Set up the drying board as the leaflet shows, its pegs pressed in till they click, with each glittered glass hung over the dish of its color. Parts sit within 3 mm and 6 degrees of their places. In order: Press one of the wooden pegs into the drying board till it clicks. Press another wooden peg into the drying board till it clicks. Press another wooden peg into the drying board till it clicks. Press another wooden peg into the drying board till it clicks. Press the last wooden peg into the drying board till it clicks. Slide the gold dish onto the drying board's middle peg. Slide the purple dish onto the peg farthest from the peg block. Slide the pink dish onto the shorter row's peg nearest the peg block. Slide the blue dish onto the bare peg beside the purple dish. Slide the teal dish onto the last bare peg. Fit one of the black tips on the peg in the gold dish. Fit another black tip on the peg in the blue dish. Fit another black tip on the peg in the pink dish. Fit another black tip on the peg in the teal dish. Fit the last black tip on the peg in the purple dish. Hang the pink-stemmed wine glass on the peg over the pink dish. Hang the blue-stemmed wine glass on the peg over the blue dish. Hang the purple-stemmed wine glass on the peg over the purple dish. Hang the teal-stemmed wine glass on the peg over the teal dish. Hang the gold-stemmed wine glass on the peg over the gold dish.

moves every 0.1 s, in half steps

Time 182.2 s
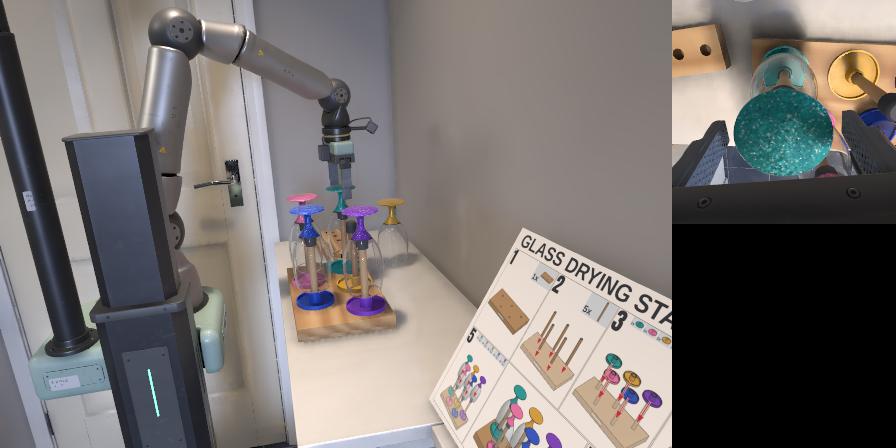C516 R500563535500600500528500404091e426471495

R507450505
R518452513
R540472527
R561496538e551522538
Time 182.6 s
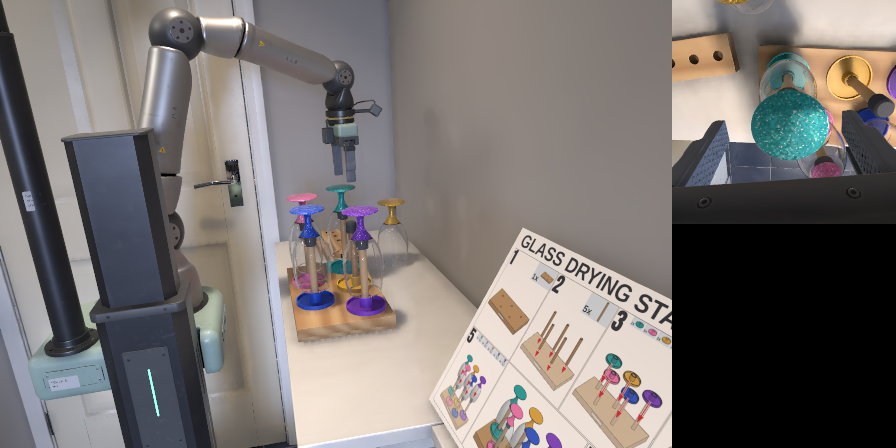C516 R504554538500600500528500404091e428471497

R570518544
R574534544
R573542548
R570546546
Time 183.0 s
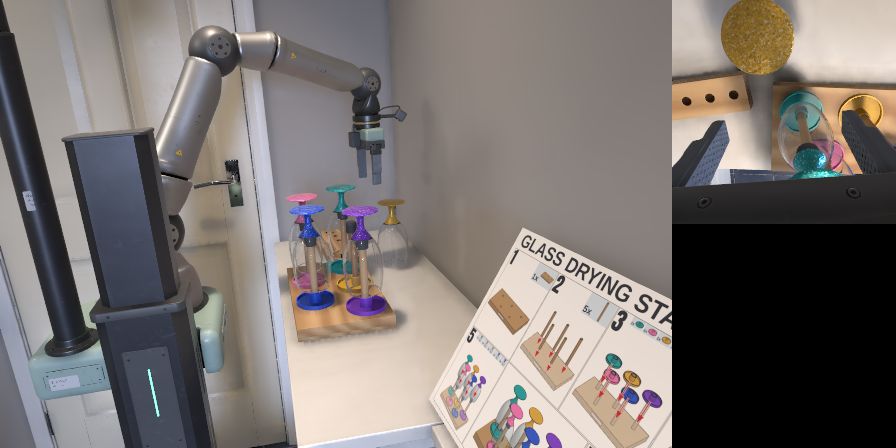C516 R520560548499600500527500404091e443480508

R562546540
R552542533
R533534521
R517524511
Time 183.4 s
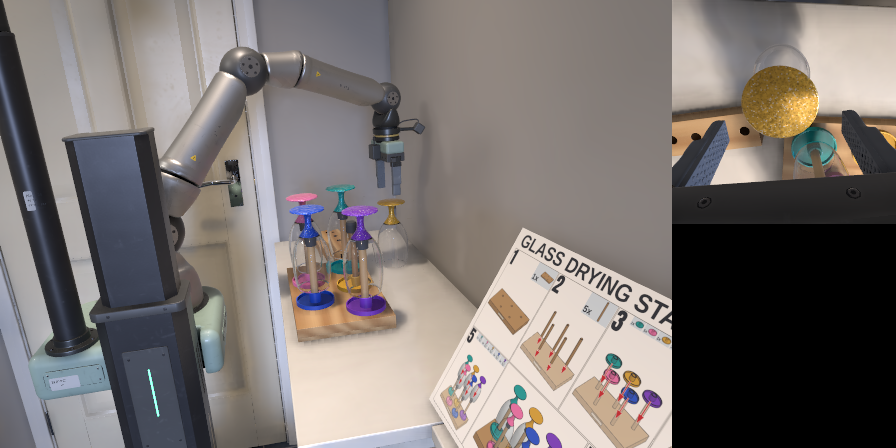C516 R531569556499600500528500404091e453489516

hold
R502502500
R500500500
hold
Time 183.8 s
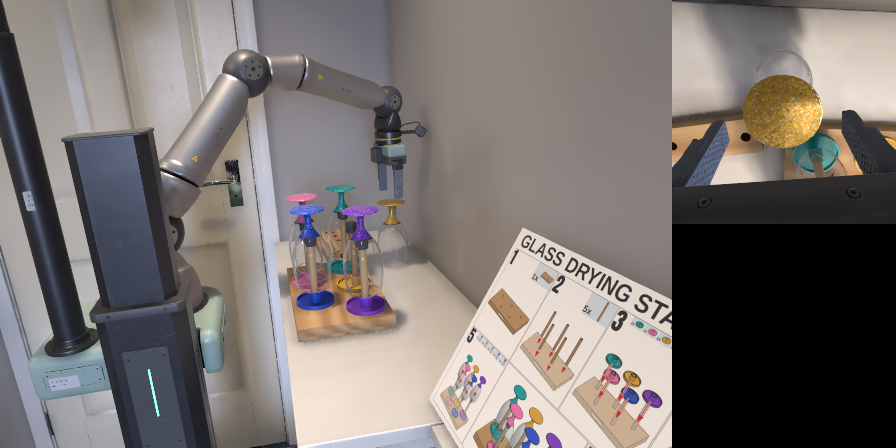C516 R532571556500600500528500404091e454490516

R500504500
R500512500
R500526500
R500536500
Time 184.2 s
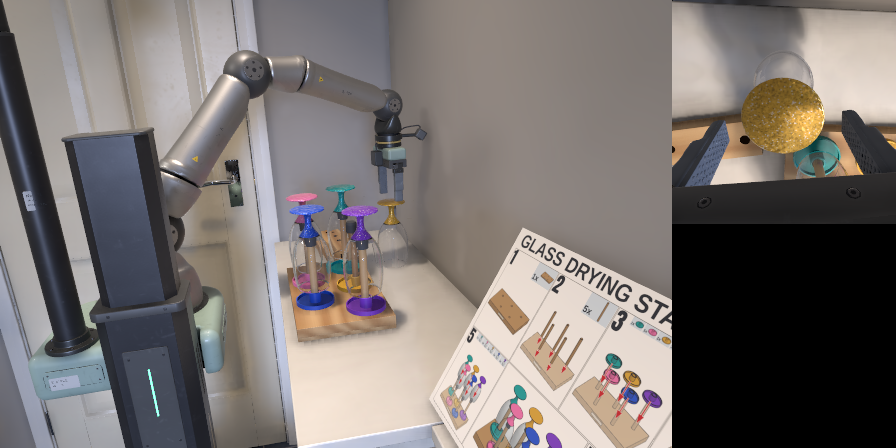C516 R532574556500600500528500404091e455491517

R500540500
R500534500
R500522500
R500510500
